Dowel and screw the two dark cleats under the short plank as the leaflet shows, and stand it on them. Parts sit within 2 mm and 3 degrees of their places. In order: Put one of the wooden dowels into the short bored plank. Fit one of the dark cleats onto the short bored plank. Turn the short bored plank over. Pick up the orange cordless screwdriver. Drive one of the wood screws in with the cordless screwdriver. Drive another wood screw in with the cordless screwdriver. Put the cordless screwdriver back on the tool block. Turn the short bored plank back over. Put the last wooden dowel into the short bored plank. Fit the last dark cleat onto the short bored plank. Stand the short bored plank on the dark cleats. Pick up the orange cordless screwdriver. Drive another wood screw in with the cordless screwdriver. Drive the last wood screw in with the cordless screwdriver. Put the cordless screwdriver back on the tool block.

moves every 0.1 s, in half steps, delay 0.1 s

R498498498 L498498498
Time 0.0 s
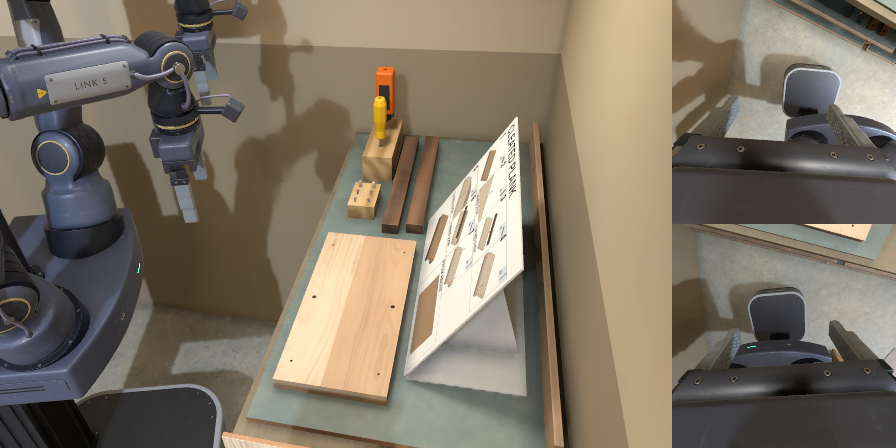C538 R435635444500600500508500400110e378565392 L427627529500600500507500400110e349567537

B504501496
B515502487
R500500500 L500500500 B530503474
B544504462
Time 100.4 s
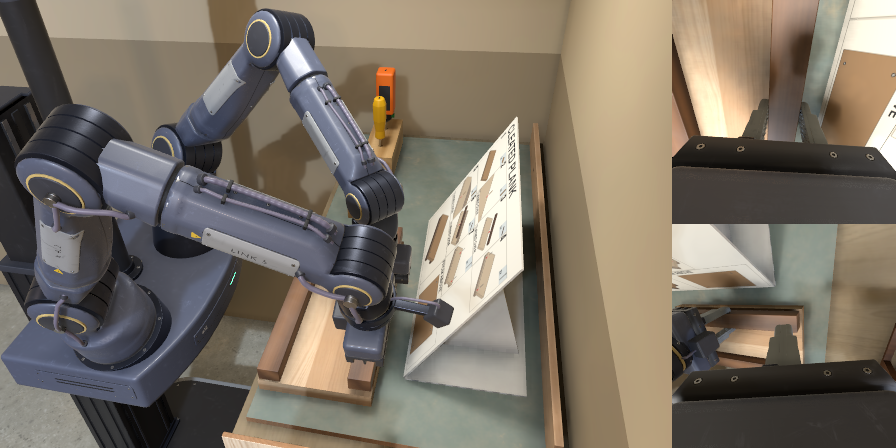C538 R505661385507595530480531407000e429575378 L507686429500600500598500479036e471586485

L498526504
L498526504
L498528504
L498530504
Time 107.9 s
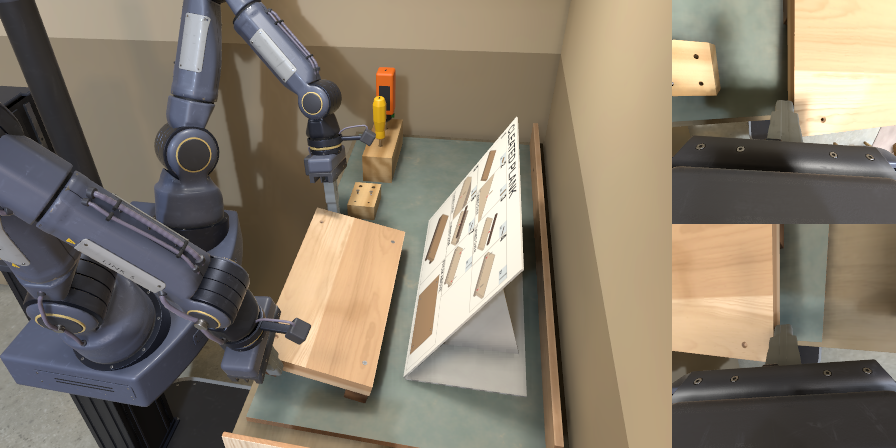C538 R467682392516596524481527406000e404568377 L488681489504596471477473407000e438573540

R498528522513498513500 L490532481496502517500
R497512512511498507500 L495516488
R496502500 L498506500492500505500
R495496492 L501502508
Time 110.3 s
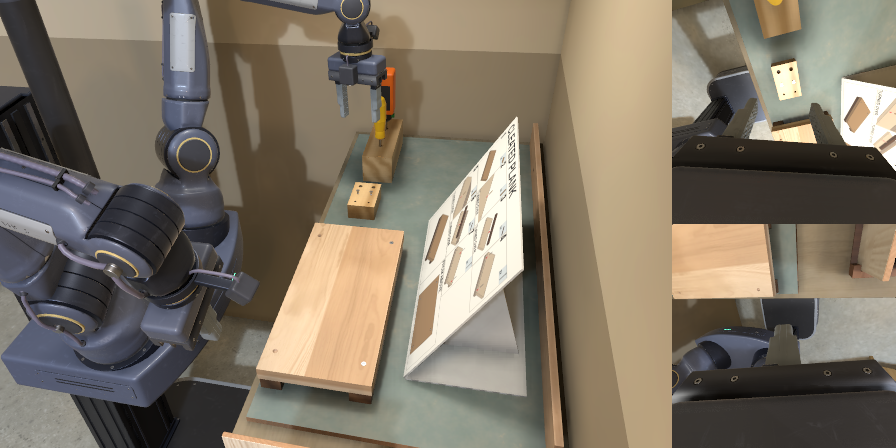C538 R453638374507595530480531407000e375568380 L504644529502600494589495456064e426569536

L534472605506472503500
R498500500 L535482615e541524534
L536488621
L534492619500500500500
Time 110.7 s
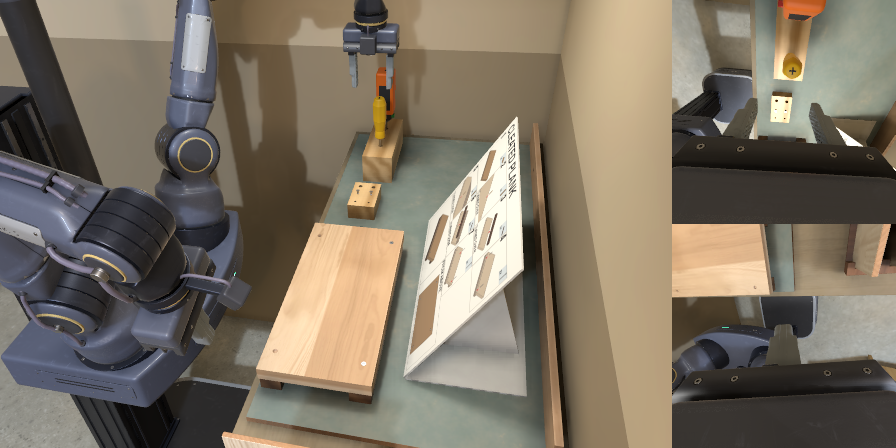C538 R452638372506595530480531407000e375568380 L512637550500600500598500478064e434572540

L533492609
L525492588
L516494559
L507496529
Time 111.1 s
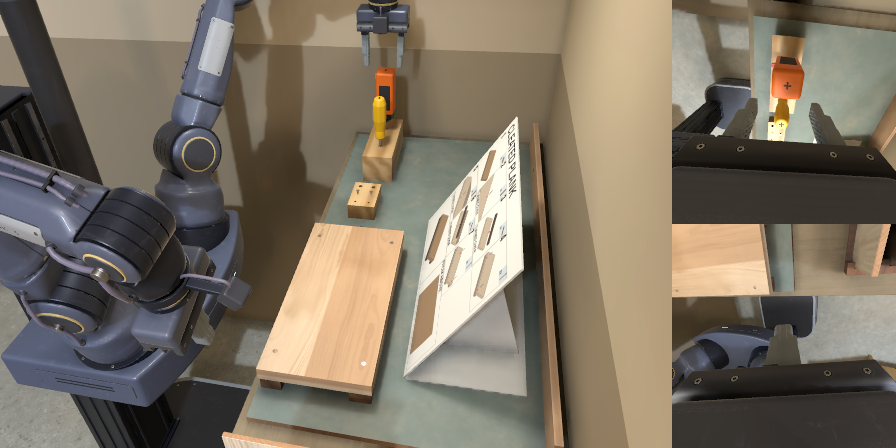C538 R452638372506595530479530407000e375568380 L519635573499600499598501478064e445580548

hold
hold
hold
hold
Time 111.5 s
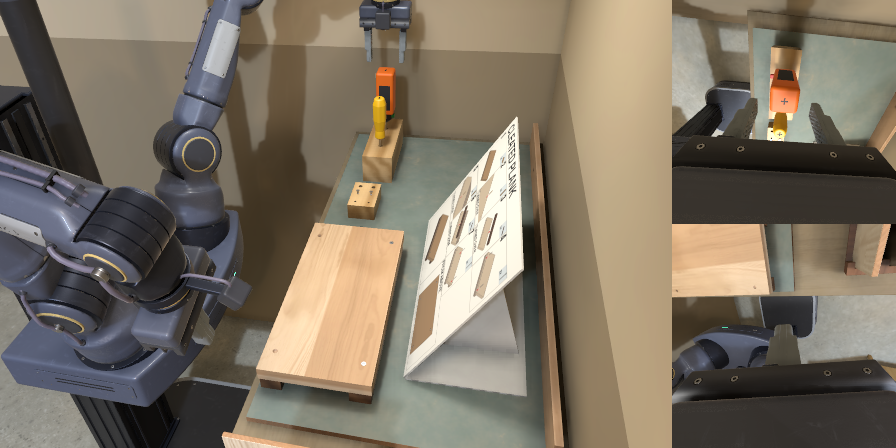C538 R452638372506595530479530407000e375568380 L520635576499600500598501478064e447582549

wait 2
R498500498 L498496498
hold
L498498498
hold
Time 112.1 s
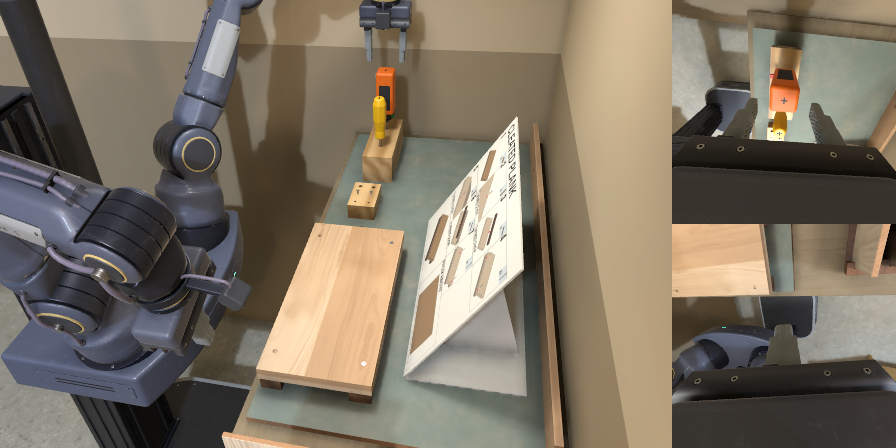C538 R452638372506595530479530407000e375568380 L520635576500600500598500478064e447582549

hold
L498508498
L498522498
L496542498
L496560498
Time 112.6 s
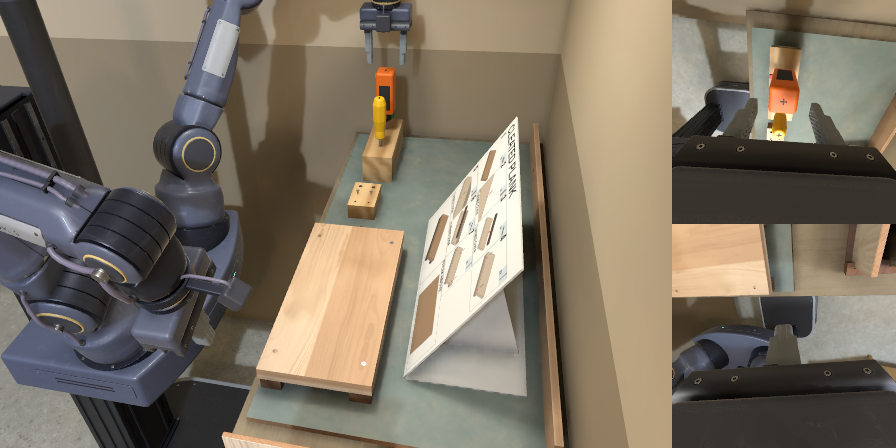C538 R452638372506595530479530407000e375568380 L520637576500600500598500478064e447582549

L498574498500500498500
L498576500
L498568500
L498556500e503512514
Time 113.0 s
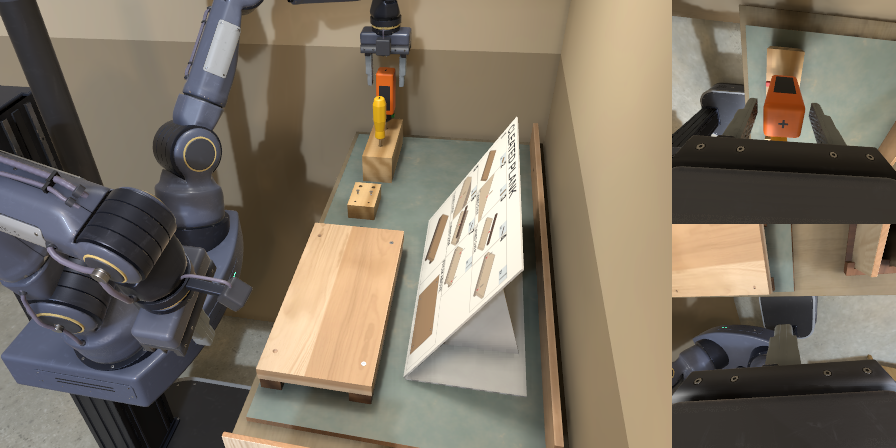C538 R452638372506595530479530407000e375568380 L520652576500600500598500478064e446582550

L498536498
L496522498
hold
L498500500
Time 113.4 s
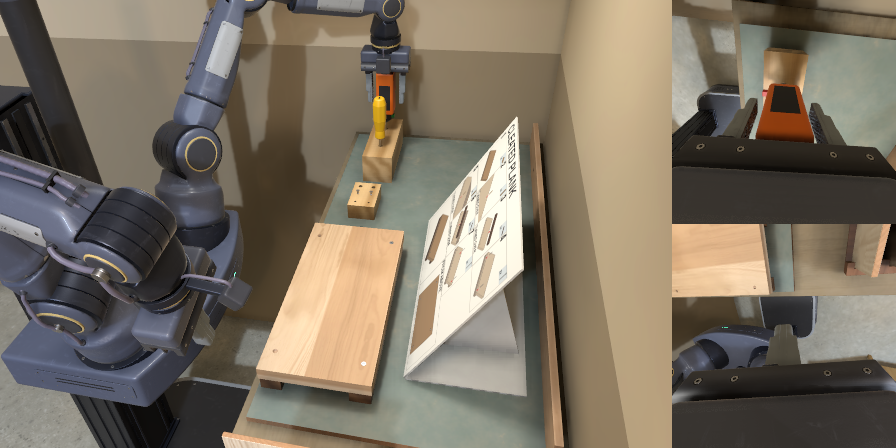C538 R452638372506595530479530407000e375568380 L520661576500600500598500478064e447584552

hold
L498498500502500500460
L498498498502500500460
L498498498500500500460
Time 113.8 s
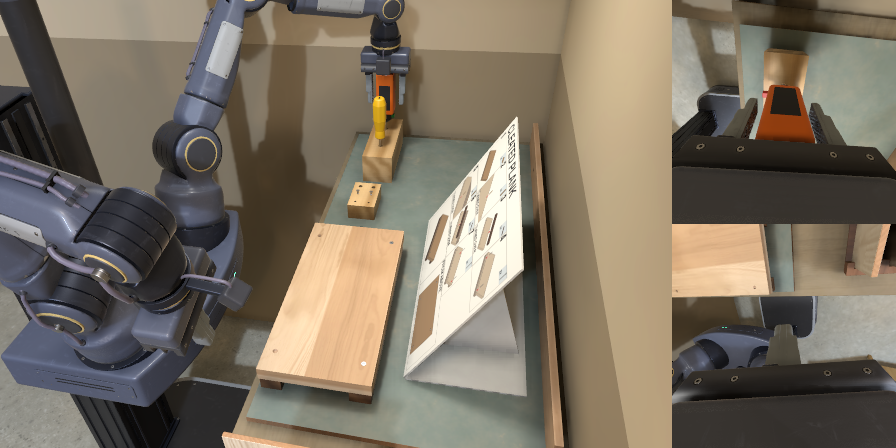C538 R452638372506595530479530407000e375568380 L520661576500600500598500478064e447584552

hold
L498498500500500500460
L498498500500500500460
L498498500500500500490
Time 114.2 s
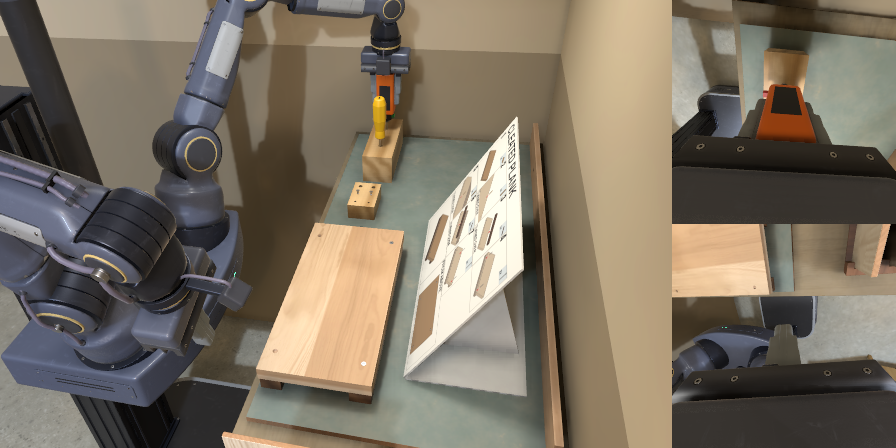C538 R452638372506595530479530407000e375568380 L520661576500600500598500478042e447584552

L498498500500500498490
L498498498500500498490
hold
L498498498
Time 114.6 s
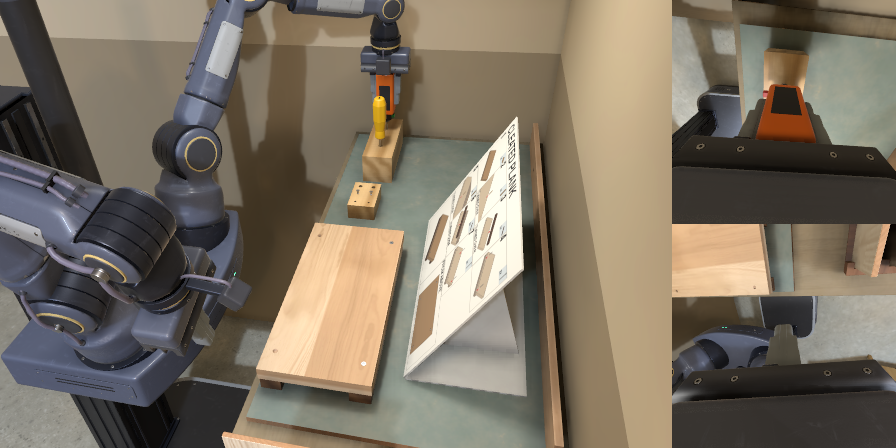C538 R452638372506595530480530407000e375568380 L520661576500600500598500478042e447584552

hold
hold
L498498500
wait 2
L498482498
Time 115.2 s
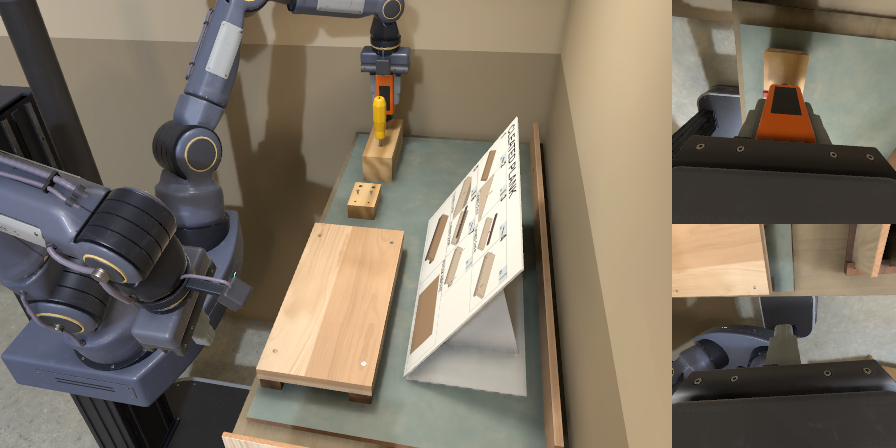C538 R452638372506595530479530407000e375568380 L520661576500600500598500478042e447584552

L498464498
L498438498
L496420498
L486414497
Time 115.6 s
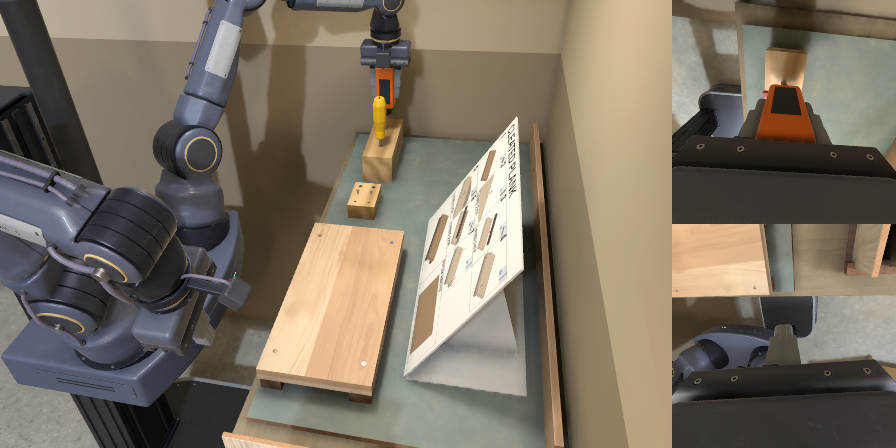C538 R452638372506595530479530407000e375568380 L520655576500600500598500478042e446583551

L469424493
L443446488
L422466479
L422482459
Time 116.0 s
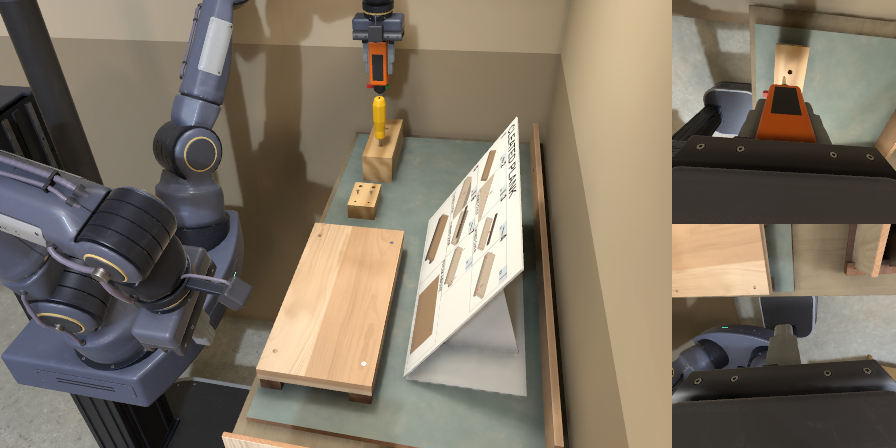C538 R452638372506595530479530407000e375568380 L514640575501600500598499478042e440578547

L430490437
R498500498 L447496413
L464498397
L477502388
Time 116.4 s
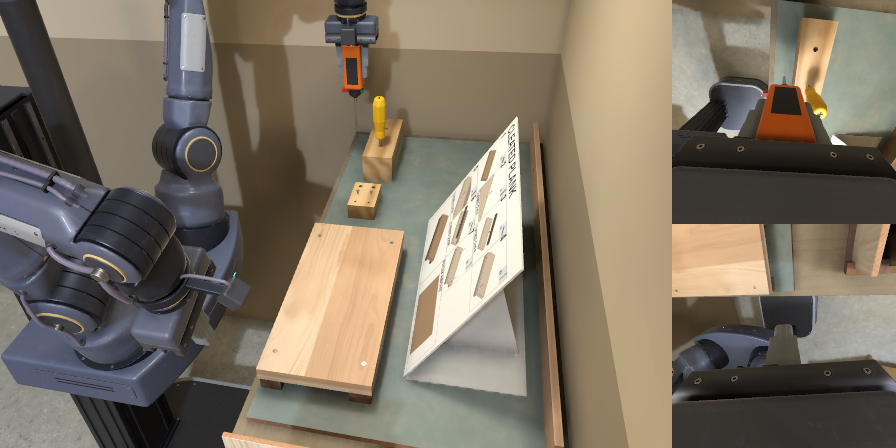C538 R451638372506595530479530407000e375568380 L500639563501600500598499478042e426569537

L487506389
L499512390
L509516389
L514518394
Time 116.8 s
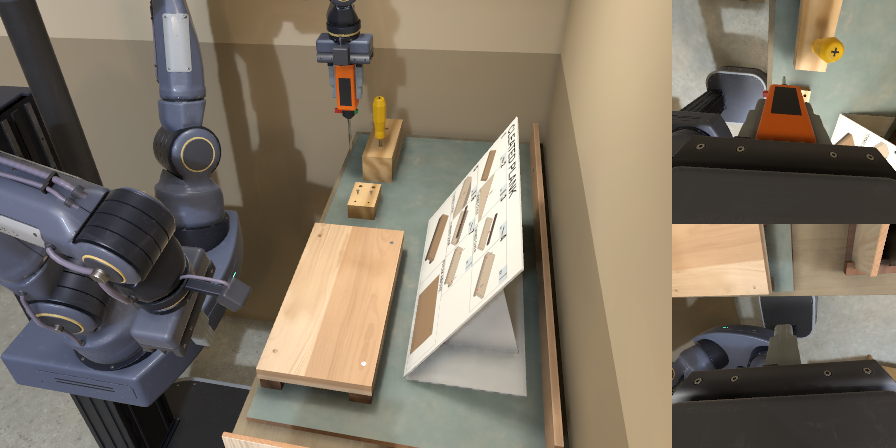C538 R451638372506595530479530407000e375568380 L497640539501600500598500478042e420567532

L515518406498500500500
L510518435
L504518461
L501514486
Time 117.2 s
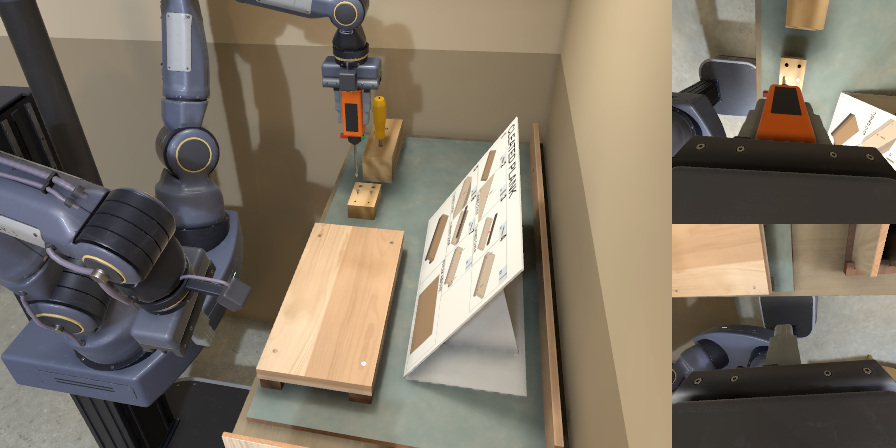C538 R452638372506595530479530407000e375568380 L500645520500600500598500478042e425568535

L500508496
hold
hold
hold
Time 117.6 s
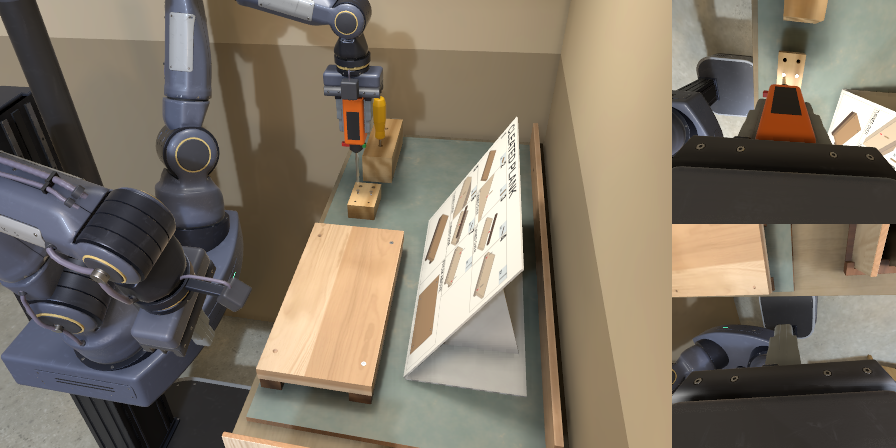C538 R451638372506595530479530407000e375568380 L501647518500600500598500478042e427569535

hold
hold
hold
L498498502
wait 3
L496504498
L494514497
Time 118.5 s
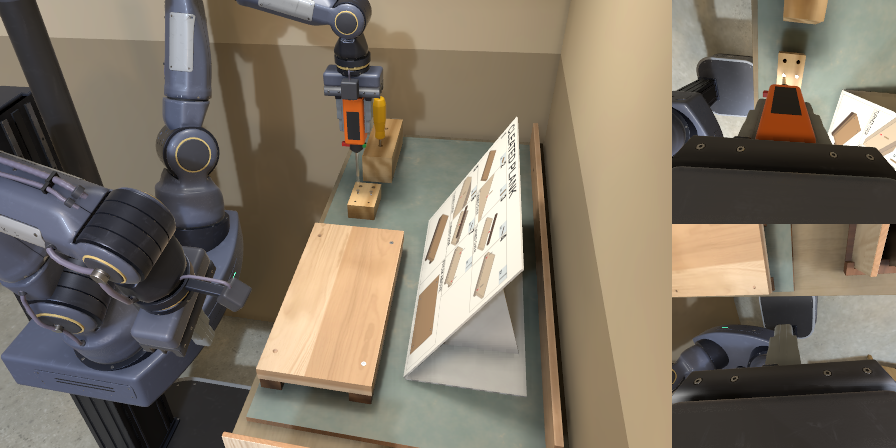C538 R452638372506595530479530407000e375568380 L501648519500600500598500478042e427569535

L496516498
L496512500
L498508500
L498508500
